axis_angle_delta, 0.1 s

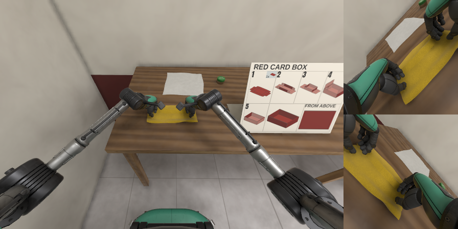R 573 -91 816, 6 0 -100, 97 25 5, 14, tips 14 33 124, 21 61 125, 4 61 125, -12 62 122, -28 63 109. L 575 95 816, 5 -2 -100, -96 27 -5, 13, tips 15 -33 124, 21 -61 125, 4 -61 125, -12 -61 122, -27 -63 109. Base. Head 0 42. Camera 130 0 1306, 66 0 -75, 0 -100 0

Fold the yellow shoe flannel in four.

right position: 0.0 0.0 -0.2; gripper: 1.4; thumb: 0.2 0.0 0.0; index: 0.0 -0.1 0.0; middle: 0.0 -0.1 0.0; little: 0.0 0.0 0.0
left position: 0.0 0.0 -0.3; gripper: 1.4; thumb: 0.1 0.0 0.0; index: 0.0 0.1 0.0; middle: 0.0 0.0 0.0; ring: 0.0 0.0 0.0; little: 0.0 0.0 0.0
base: 0.0 0.0 0.0
head: -0.1 0.0
